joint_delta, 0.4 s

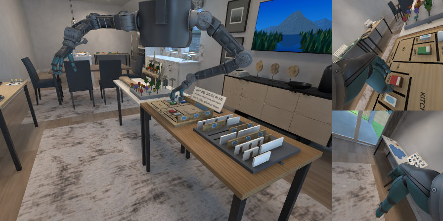R joints 78 110 -97 128 -115 39 -151, 391 -471 1206, 0 0 -100, 100 -1 0, 96, tips 15 -12 123, 21 106 124, 4 106 125, -13 107 122. L joints -3 57 -100 125 -19 -31 10, -55 83 943, 0 -3 -100, 7 100 -3, 34, tips 15 -23 124, 24 -71 126, 6 -71 125, -10 -40 66. Torso joints 617. Base. Camera 1198 328 1366, -90 -24 -37, -26 97 2

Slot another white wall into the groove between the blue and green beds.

R500500499500499500501500 L450557654519436529712499t500500500i500500500m500499500r500500499 B500500500
